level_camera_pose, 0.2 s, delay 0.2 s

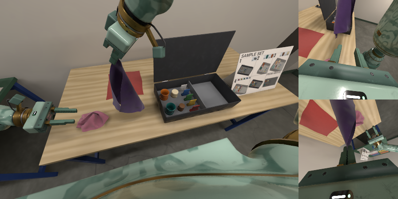R -109 183 281, -57 80 19, -30 0 -95, 2. L -323 383 183, 92 35 20, 21 -1 -98, 40. Base. Head -14 55. Camera 605, 0 82 57, 100 0 0
R473546320443580519470500405002 L419596296592535520521499402040 B500500500 E500500

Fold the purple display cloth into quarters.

R473546320443580519470500405000
